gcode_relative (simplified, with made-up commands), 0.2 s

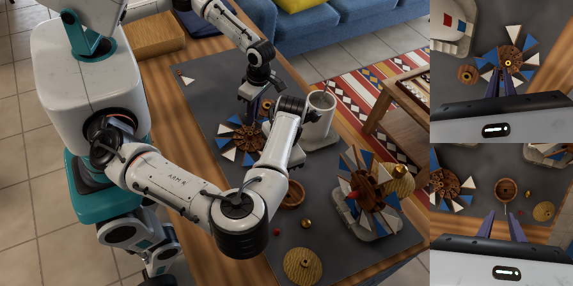R 410 -301 980, 0 0 -100, 0 -100 0, 38. L 477 -43 923, -1 1 -100, -88 -48 0, 11. Base. Camera 78 -693 1770, 23 56 -79, 92 -38 -1

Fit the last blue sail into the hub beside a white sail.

T2 G91 G1 X5.7 Y-36.1 Z-22.0 A0.0 B0.0 C2.7 S0.2
